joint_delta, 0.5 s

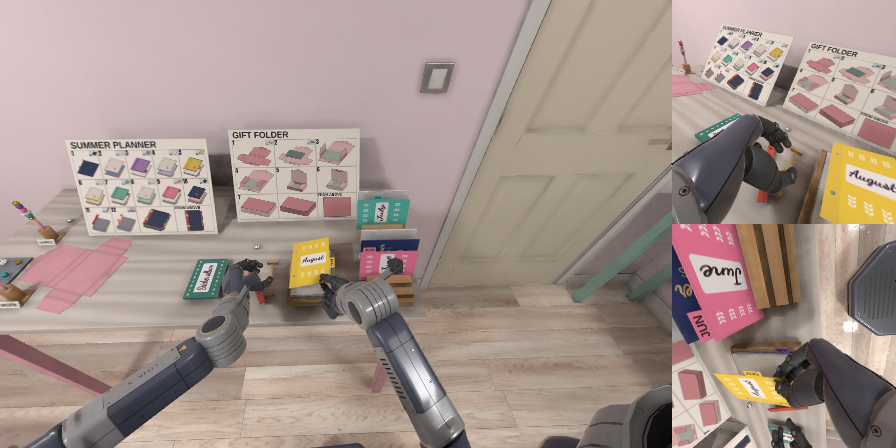R joints -33 7 7 105 0 -73 164, 498 -10 93, 79 56 -25, -11 -27 -96, 0, tips 14 41 123, 24 51 125, 4 51 125, -10 43 56, -22 42 51. L joints 69 42 -116 105 -25 -54 134, 533 148 83, 60 -48 -65, -70 -70 -13, 29, tips 15 -25 124, 24 -69 125, 6 -69 125, -10 -40 66, -21 -39 59. Torso joints 601. Base. Camera 114 -6 665, 71 -6 -70, -8 -100 0

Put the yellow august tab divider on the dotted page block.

R507475507481532561495500t503529485i495484491m501487492r500500500l501499501 Lt500500500i500500500m500500500r500500500l500500500 B500500500
